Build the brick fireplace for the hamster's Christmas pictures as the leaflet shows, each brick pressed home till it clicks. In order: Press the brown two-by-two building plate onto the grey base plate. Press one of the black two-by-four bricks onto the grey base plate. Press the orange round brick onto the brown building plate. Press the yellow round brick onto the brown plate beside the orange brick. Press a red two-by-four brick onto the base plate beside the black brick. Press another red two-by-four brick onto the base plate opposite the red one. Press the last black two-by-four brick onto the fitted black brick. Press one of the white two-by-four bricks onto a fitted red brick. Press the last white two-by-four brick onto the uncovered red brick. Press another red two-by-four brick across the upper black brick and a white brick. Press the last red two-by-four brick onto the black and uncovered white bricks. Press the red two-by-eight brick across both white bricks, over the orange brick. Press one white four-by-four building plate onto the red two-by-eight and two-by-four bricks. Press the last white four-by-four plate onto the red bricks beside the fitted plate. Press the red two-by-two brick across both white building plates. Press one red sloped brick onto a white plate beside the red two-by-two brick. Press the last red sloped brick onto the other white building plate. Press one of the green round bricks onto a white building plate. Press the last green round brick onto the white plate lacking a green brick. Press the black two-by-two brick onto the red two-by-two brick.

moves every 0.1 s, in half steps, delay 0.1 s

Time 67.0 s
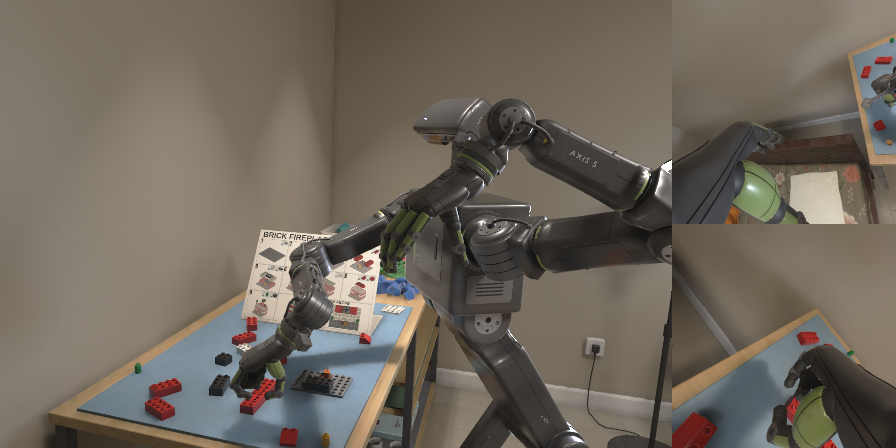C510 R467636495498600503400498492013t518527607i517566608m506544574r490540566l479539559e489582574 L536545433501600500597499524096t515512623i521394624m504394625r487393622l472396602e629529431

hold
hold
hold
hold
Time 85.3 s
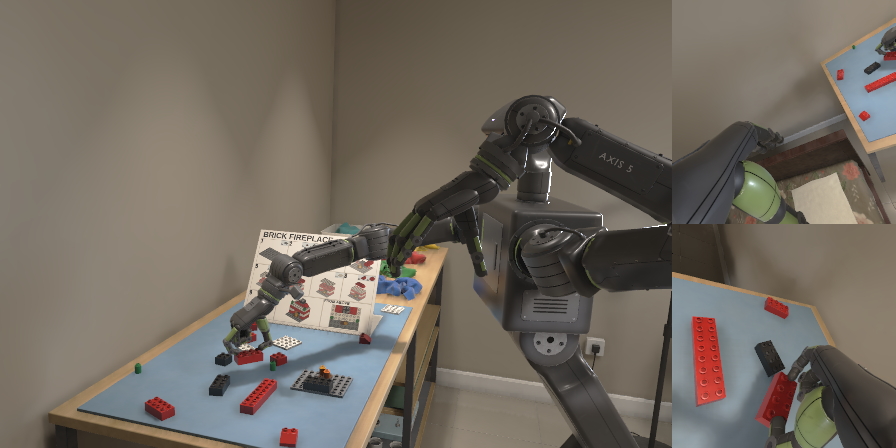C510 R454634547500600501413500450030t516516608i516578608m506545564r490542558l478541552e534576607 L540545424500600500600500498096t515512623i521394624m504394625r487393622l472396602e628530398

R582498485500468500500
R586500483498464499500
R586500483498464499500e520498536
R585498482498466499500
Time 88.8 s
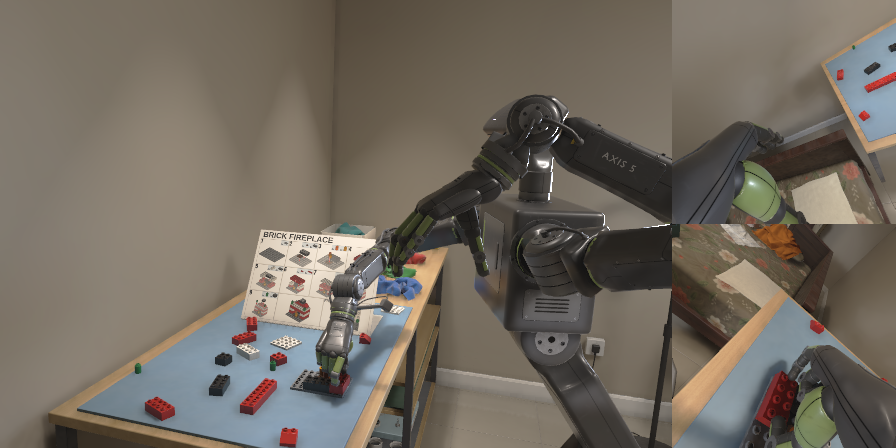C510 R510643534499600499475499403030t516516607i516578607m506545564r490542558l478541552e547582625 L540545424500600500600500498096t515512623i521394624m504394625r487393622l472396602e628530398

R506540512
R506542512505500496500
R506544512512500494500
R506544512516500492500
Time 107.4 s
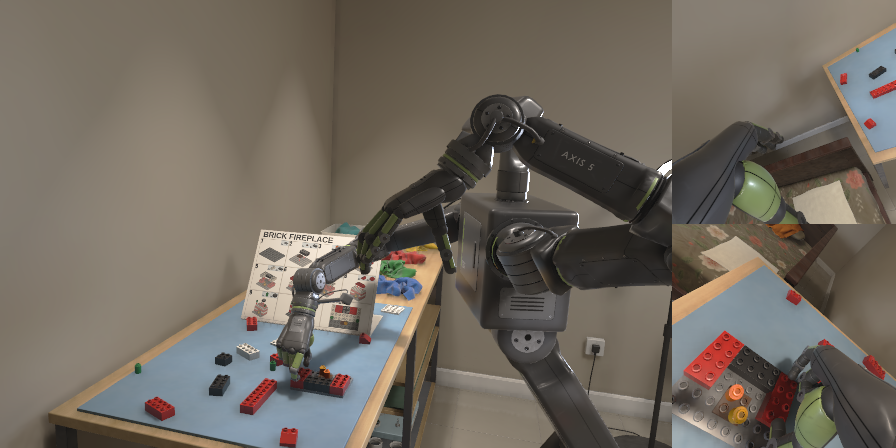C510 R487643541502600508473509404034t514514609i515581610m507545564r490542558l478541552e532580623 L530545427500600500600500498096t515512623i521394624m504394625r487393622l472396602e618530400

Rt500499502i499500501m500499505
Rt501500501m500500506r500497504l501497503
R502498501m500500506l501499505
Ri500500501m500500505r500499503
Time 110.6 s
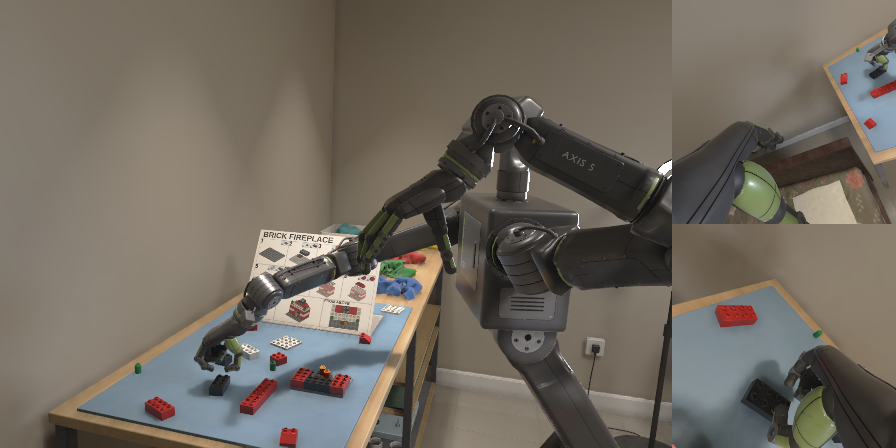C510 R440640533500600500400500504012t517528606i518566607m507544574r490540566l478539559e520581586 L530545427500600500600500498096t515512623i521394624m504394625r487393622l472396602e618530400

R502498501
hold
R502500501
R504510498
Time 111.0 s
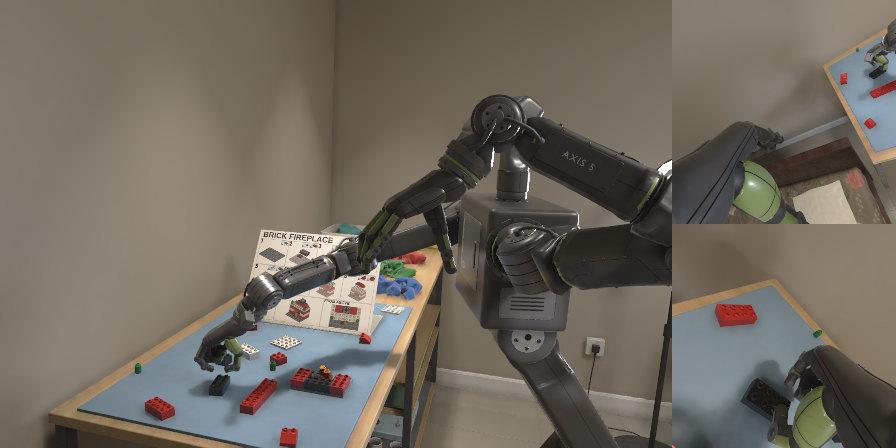C510 R440640533501600500400500504012t517528606i518566607m507544574r490540566l478539559e520581585 L530545427500600500600500498096t515512623i521394624m504394625r487393622l472396602e618530400

R506520495499498502500
R506524495
R504520498e500504490
R502510501
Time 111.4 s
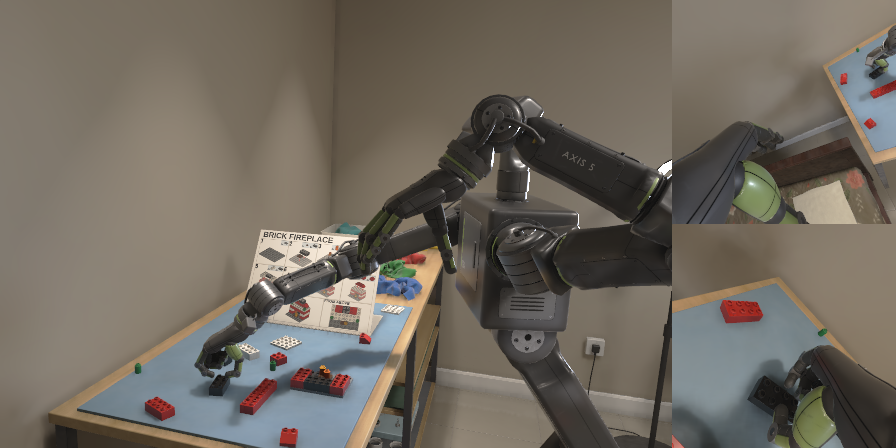C510 R440644532500600500400500503012t517528606i518566607m507544574r490540566l478539559e520583584 L530545427500600500600500498096t515512623i521394624m504394625r487393622l472396602e618530400

hold
R503500502
Rt500505500i500496500
hold
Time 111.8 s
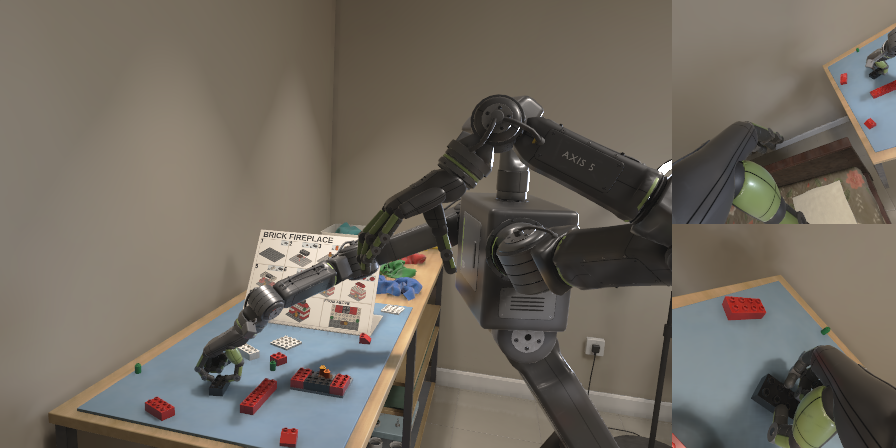C510 R440646532500600500400500503012t517528606i518566607m507544574r490540566l478539559e520583584 L530545427500600500600500498096t515512623i521394624m504394625r487393622l472396602e618530401

Ri500496500
Rt500499500i500499500
R502498501t501500499i501498499r500500499
Rt501503498i501495498m500500497r500500497l501501498
hold
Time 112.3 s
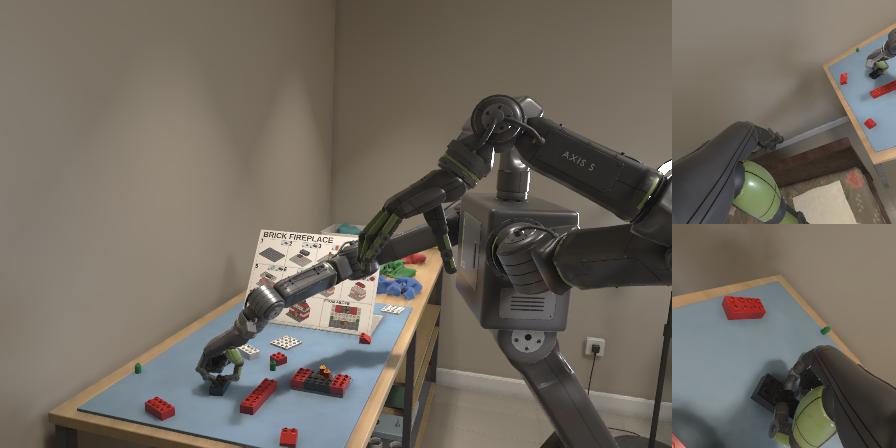C510 R440646532500600500400500503008t517531606i518564608m507544574r490540566l478539559e520583584 L530545427500600500600500498096t515512623i521394624m504394625r487393622l472396602e618530401

Rt500504498m500500497r500500497l501501497
Rt500503499i500497499m500500497r500500497
Rt500502499i500498499m500500497r500500497l500500498
Rm500500497l500500498
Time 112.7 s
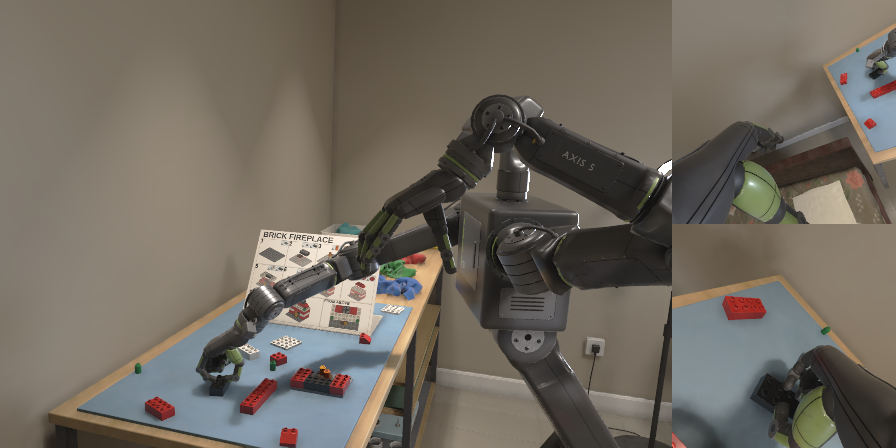C510 R440646532500600500400500503008t518531606i518563607m507544570r490540562l479540556e520583584 L530545427500600500600500498096t515512623i521394624m504394625r487393622l472396602e618530401

R503496502r500501498
R503482502500496500500
R506466502500490500500
R518458503500480500500
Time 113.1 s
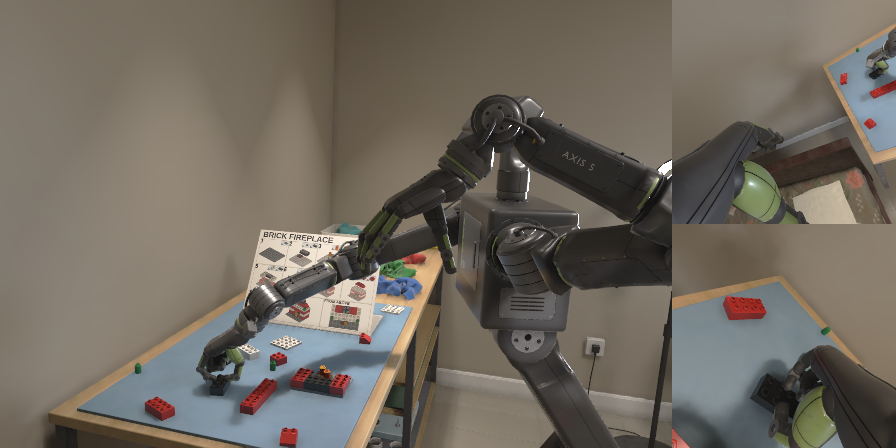C510 R440645532500600500400500502008t518531606i518563607m507544567r490541560l479540554e520583585 L530545427500600500600500498096t515512623i521394624m504394625r487393622l472396602e618530401

R533458503500470500500
R545466504500464500500m500500501
R555476504498462499500
R558486504498462499500t500503499i500497499m499500500l500501500e510494556
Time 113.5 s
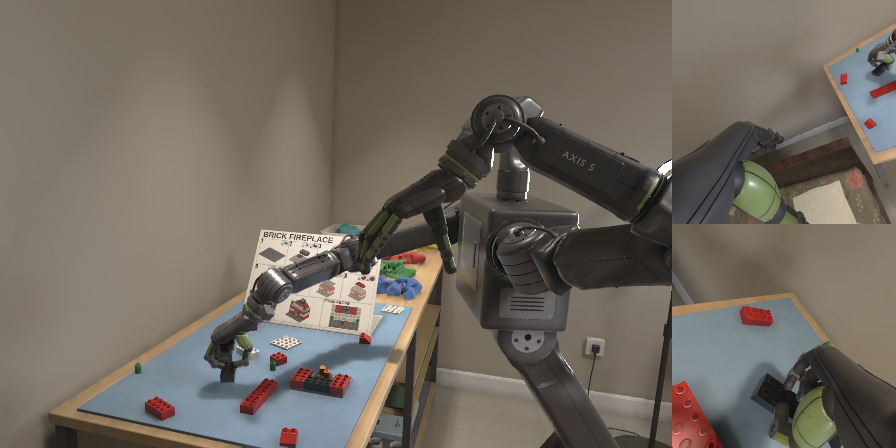C510 R445638532500600500401500485008t518531606i518563607m507544567r490541560l479540554e521581596 L530545427500600500600500498096t515512623i521394624m504394625r487393622l472396602e618530400

R559490502498462499500i501496499m500500498r500501499l500501499e513492553
R559492502500462500500t500504498r499501498l500501498e514494548
R562494505500462500500i501495498m500500497
R559494505500464497500t501505498r500501498l500501498
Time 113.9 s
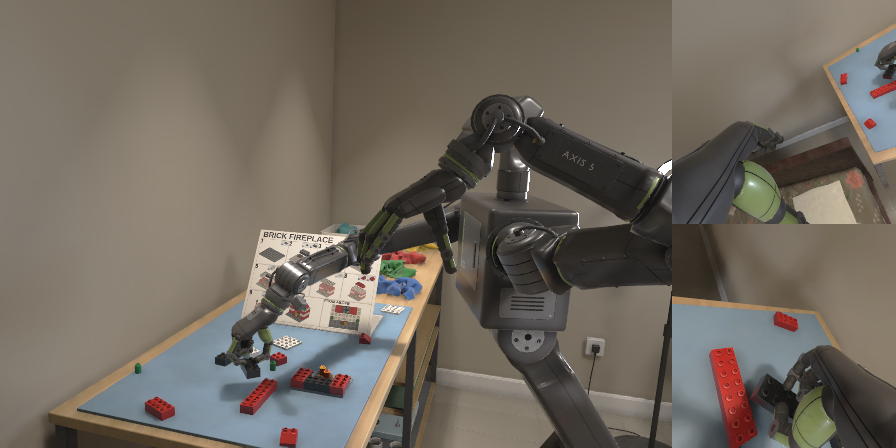C510 R459635533499600500411499454007t517531606i518563608m506544566r490542559l478541553e524579608 L530545427500600500600500498096t515512623i521394624m504394625r487393622l472396602e618530400

R560496503500462497500m500501498r500501498
R559498502498462499500m500501498
R559500505500462500500t500505498i501494498l500500499
R559498505500462500500i501495498
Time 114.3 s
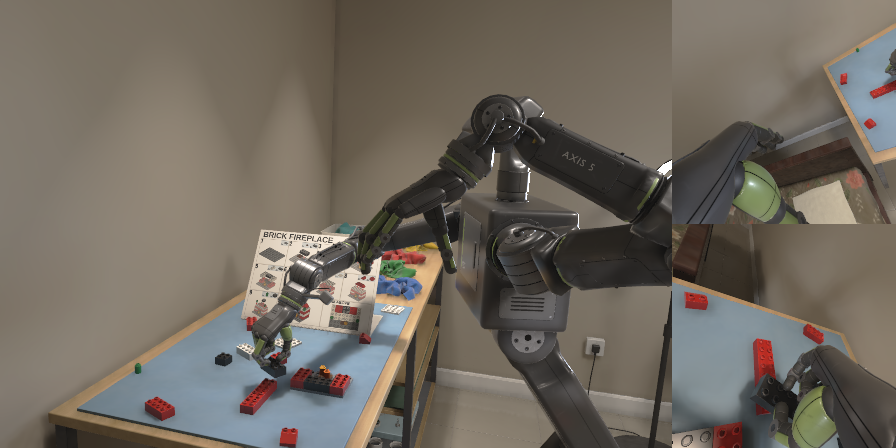C510 R472634533500600500427500431008t518531606i518563608m506545563r490543557l478542551e527579616 L530545427500600500600500498096t515512623i521394624m504394625r487393622l472396602e618530400

R560498503500462497500t500503499i501497499m500500501l501500500
R560498503500464497500i501496498m500500502r500499501l501499501e510488523
R560498503500464500500i500497498m500499503r500499502l501499502
R558498504500464500500m500499503r500499502l500499502
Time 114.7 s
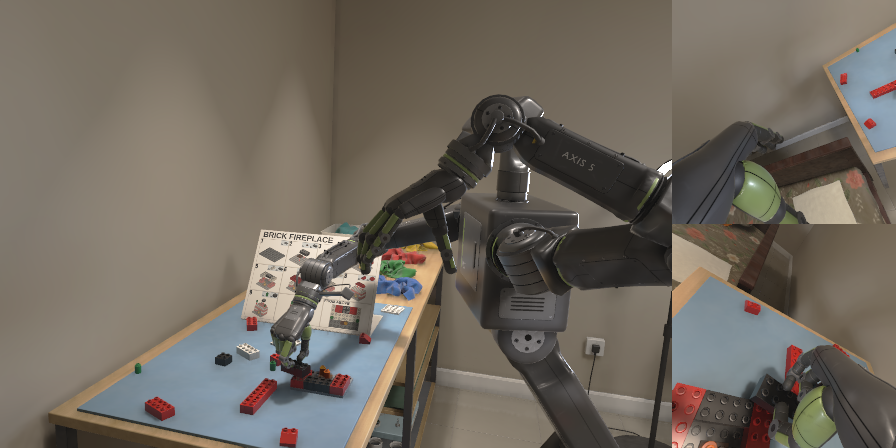C510 R485634534500600500449500414008t518531607i518562608m506545564r490543557l478542551e530577622 L530545427500600500600500498096t515512623i521394624m504394625r487393622l472396602e618530400

R553502503500466497500r500500502l500500502
R538508504500474497500
R523514503500482500500m500500501r500500501l501500501
R510510503
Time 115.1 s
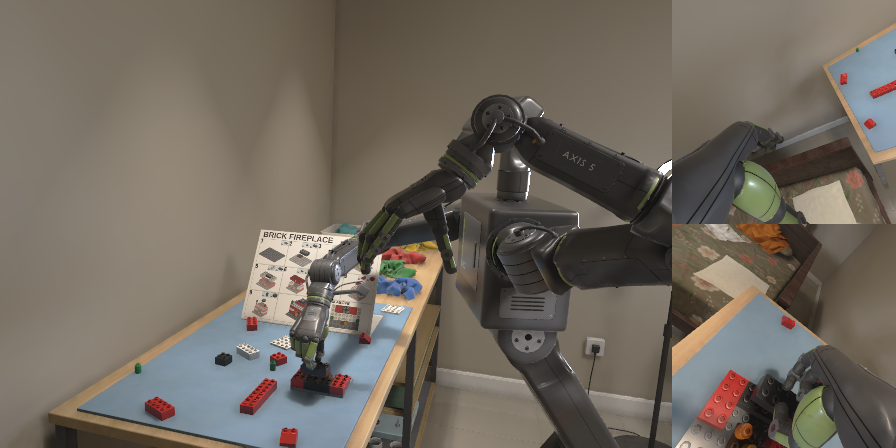C510 R495635534500600500472500404007t518531607i518562608m506544567r490542559l478541554e532577626 L530545427500600500600500498096t515512623i521394624m504394625r487393622l472396602e618530400

hold
hold
R500504500
R501510498500498500500
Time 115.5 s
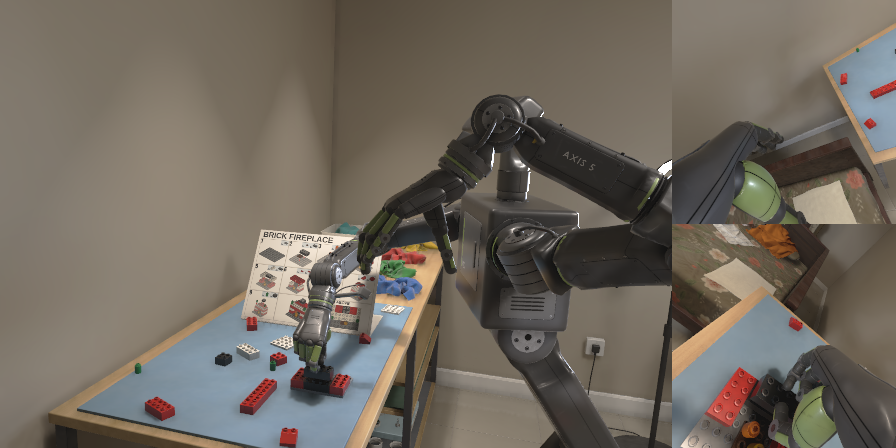C510 R497637534500600500475500403007t518531607i518562608m506544567r490542560l479541554e533578626 L530545427500600500600500498096t515512623i521394624m504394625r487393622l472396602e618530400

R501510498
R502506501
hold
hold
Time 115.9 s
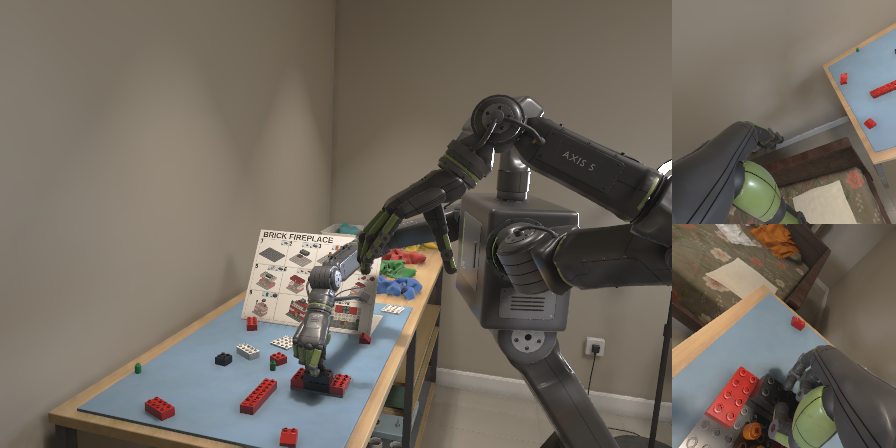C510 R496638534500600500476500403007t518531607i518563608m506544567r490542560l479541554e533579625 L530545427500600500600500498096t515512623i521394624m504394625r487393622l472396602e618530400

Rt500504498i501496498
R503498502m500500498r500500499l500500499
R503500502t500505498r500500498
R502502504i501495499m500501498r500501498l500501498
R504510505m500501498r500501498
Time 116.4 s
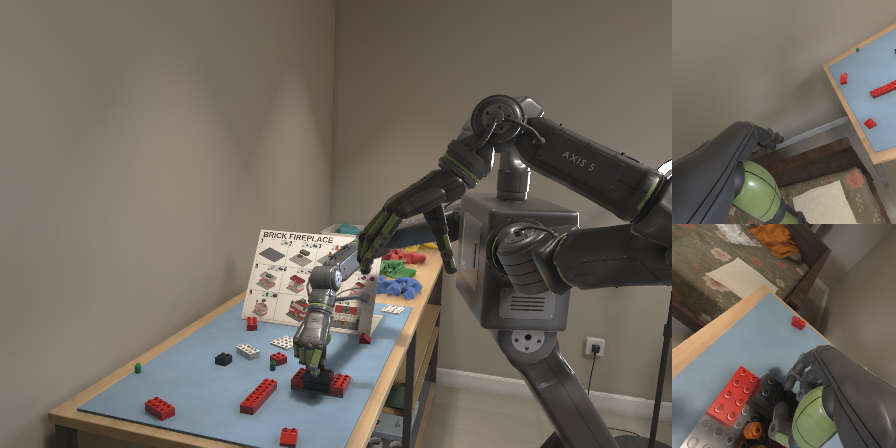C510 R497639534500600500476500403008t518531607i518562607m506544566r490542559l479541553e533579625 L530545427500600500600500498096t515512623i521394624m504394625r487393622l472396602e618530400

R505520506t500506497i501494498
R506526509r500500499l500500499
R506532509501500498500t500507497i501492497m500500499r500500499
R506536512t501508497
